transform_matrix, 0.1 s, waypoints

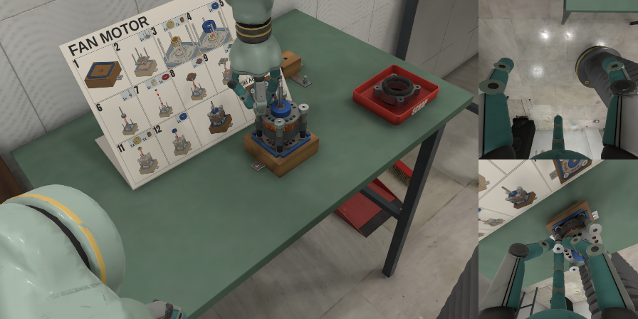R 617 -263 127, 0 1 -100, -100 3 0, 14, tips 0 -15 146, 14 7 146, -12 8 146. L 539 290 231, 0 0 -100, 0 -100 0, 142, tips 0 82 147, 71 -41 147, -71 -41 147. Base. Camera 377 362 676, 29 -63 -72, -93 -35 -7
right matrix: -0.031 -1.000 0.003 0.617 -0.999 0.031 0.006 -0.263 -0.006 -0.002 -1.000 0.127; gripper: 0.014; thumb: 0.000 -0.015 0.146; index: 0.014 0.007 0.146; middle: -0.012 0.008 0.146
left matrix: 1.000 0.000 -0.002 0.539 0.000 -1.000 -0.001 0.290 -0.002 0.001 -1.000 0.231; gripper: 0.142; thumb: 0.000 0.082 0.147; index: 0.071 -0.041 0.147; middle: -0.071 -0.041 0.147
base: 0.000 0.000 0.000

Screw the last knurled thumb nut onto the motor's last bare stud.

right matrix: -0.299 -0.954 0.003 0.617 -0.954 0.299 0.005 -0.263 -0.005 -0.002 -1.000 0.128; gripper: 0.016; thumb: 0.000 -0.017 0.146; index: 0.015 0.008 0.146; middle: -0.014 0.009 0.146
left matrix: 1.000 0.000 -0.001 0.539 0.000 -1.000 -0.001 0.290 -0.001 0.001 -1.000 0.231
